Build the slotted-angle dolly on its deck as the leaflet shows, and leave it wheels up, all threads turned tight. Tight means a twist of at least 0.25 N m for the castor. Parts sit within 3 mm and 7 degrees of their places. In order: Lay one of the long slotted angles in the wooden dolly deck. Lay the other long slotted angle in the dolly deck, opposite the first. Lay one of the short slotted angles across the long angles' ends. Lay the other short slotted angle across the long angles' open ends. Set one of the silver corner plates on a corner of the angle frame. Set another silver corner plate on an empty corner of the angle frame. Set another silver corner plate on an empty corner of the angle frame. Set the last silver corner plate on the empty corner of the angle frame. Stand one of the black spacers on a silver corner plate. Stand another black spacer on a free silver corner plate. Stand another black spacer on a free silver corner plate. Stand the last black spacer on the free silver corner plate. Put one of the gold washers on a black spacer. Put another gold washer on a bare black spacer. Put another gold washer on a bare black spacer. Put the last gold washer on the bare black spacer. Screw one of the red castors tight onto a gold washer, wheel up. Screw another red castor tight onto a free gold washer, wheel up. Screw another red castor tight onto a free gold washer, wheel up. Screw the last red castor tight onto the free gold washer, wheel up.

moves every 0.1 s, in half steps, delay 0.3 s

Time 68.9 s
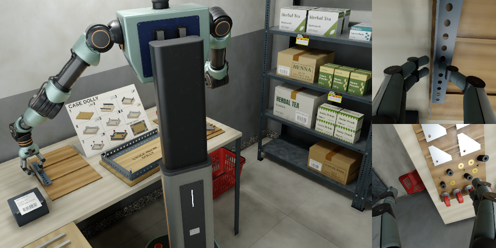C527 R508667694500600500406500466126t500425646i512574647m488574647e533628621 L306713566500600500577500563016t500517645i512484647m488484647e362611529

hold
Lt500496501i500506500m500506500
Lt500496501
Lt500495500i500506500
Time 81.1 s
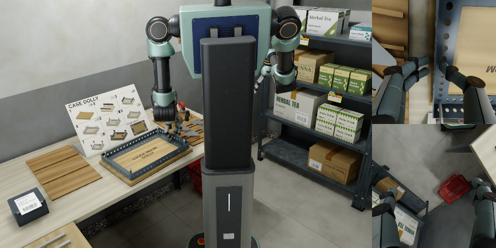C527 R609667669500600500400500501126t500425646i512574647m488574647e606628591 L471711629499600500426500433016t500517645i512484646m488484646e471636551

L500466498
L500476498
L500488498
hold
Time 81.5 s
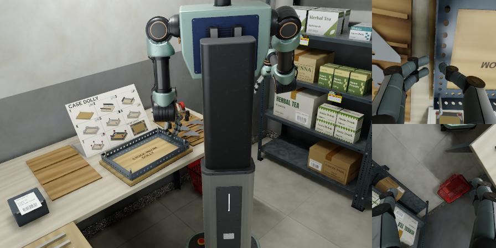C527 R609667669500600500400500501126t500425646i512574647m488574647e606628591 L472706629500600501426500433016t500517645i512484646m488484646e471636550

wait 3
Lt500508503i500492503m500492503
Lt500524506i500473506m500473506
Lt500543504i500459504m500459504
Lt500548498i500452498m500452498
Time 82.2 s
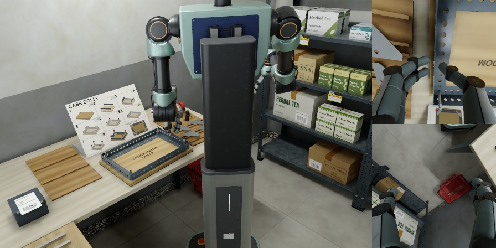C527 R609667669500600500400500501126t500425646i512574647m488574647e606628591 L472704629499600500426500433016t500517645i512484646m488484646e470636549

Li500464495m500464495
Lt500519496i500478495m500478495
Lt500511497
hold
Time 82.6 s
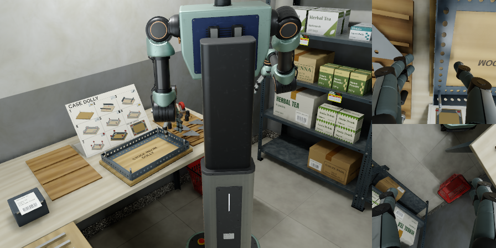C527 R609667669500600500400500501126t500425646i512574647m488574647e606628591 L472704629499600500426500433089t500554651i512448652m488448652e470636549

L500496502500498498500t500498499i500503499m500503499
L506486519500490498500t500488500i500511500m500512500
L514476542500480500500i500511500
L526480575500464500500t500489499i500511499m500510499
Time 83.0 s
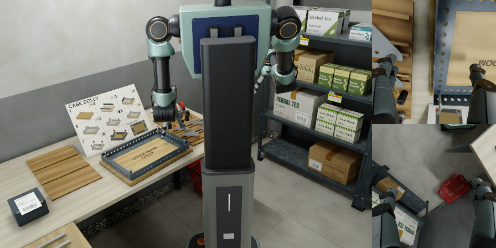C527 R609667669500600500400500501126t500425646i512574647m488574647e606628591 L472704629499600500426500433126t500576646i512427647m488426647e470636550

L533492602498450500500t500492499i500510499m500510499
L537498615498444500500t500494499i500511499m500510499
L537502615500444500500t500494500i500512500m500512500
L530518594500454500500t500494500i500513498m500512499
